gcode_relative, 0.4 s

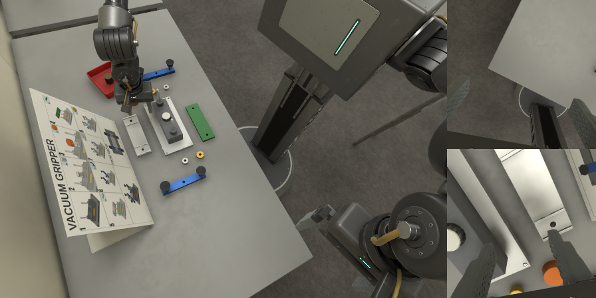R 524 -297 96, -1 0 -100, 86 -51 -1, 57. L 533 342 434, 0 0 -100, 0 -100 0, 110. Base. Camera 714 206 840, -38 -25 -89, -73 67 12

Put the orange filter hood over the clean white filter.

T1 G91 G1 X-12.1 Y-73.0 Z-28.3
